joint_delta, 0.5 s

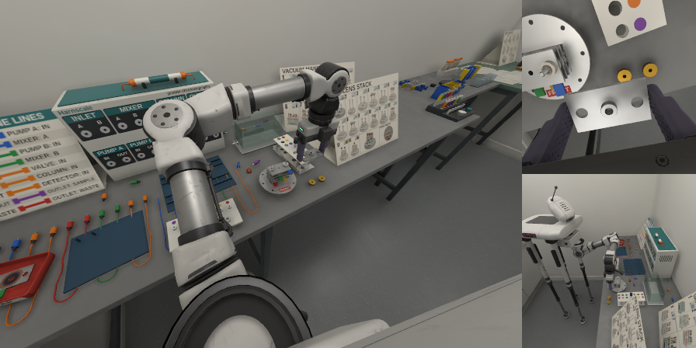R joints -16 111 82 98 68 94 -94, 636 -297 142, 0 0 -100, 15 -99 0, 75. Torso joints 612. Base. Camera 248 -21 505, 67 -18 -71, -26 -96 0

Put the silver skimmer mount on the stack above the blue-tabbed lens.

R359478469564508512571490
